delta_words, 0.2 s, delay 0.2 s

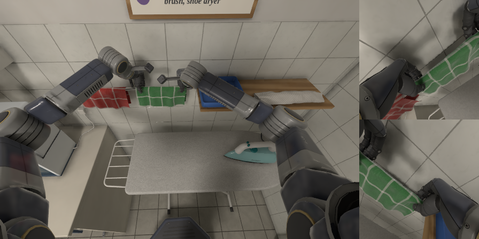R 8 430 556, -3 97 26, -14 -26 96, 14, tips 15 31 125, 21 60 128, 4 58 127, -13 58 122, -28 50 109. L -183 432 550, 0 100 4, -7 4 -100, 12, tips 15 -32 125, 21 -60 126, 4 -58 127, -12 -59 122, -27 -52 109. Base. Camera 1683, 0 77 64, 100 0 0

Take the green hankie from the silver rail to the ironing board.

R left 1 up 5 near 2 tipaway 0 close 13t501516496i499486496m500492497r500496499l500499500 L up 8 near 1 tipaway 0 close 12t501484495i499510497m500507497r500503499l500500500 B500500500
